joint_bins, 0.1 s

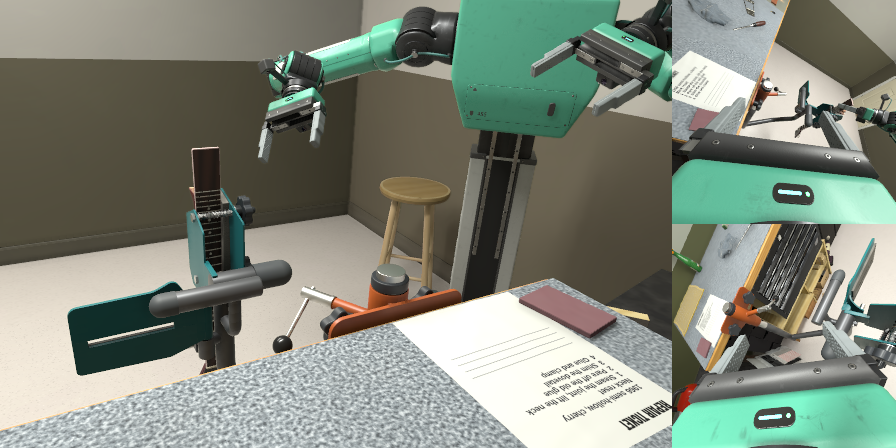R joints -33 67 31 134 -126 50 53, 496 -424 1073, 78 16 -61, -12 -91 -40, 110. L joints 61 38 -46 127 59 -65 -133, 557 37 1235, 55 -70 -46, -62 -71 33, 110. Torso joints 717. Camera 1388 -83 1309, -89 -24 -38, -28 96 6

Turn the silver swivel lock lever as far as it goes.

140 139 105 122 118 118 150 255 128 128 128 128 128 128 128 255 128
